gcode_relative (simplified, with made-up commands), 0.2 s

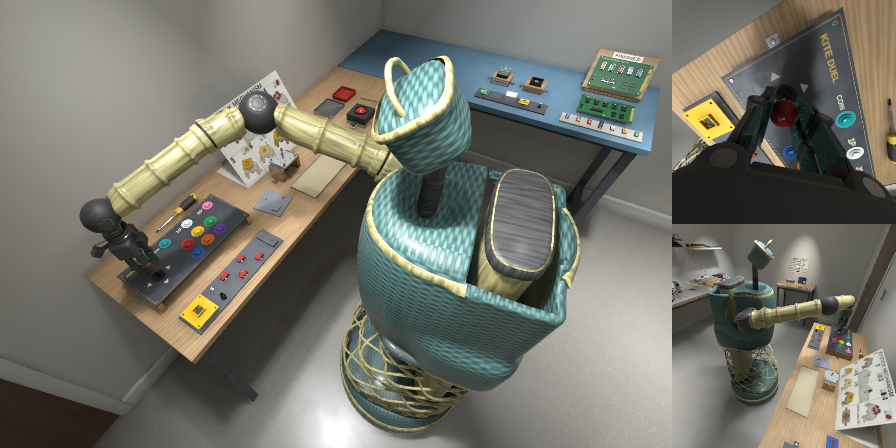R 798 248 127, 0 0 -100, 59 -81 0, 30. Base. Camera 28 513 980, 27 -55 -79, -93 -37 -5

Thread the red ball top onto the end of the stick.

G91 G1 X0.0 Y-0.2 Z-3.1 A0.0 B0.0 C0.0 S1.0
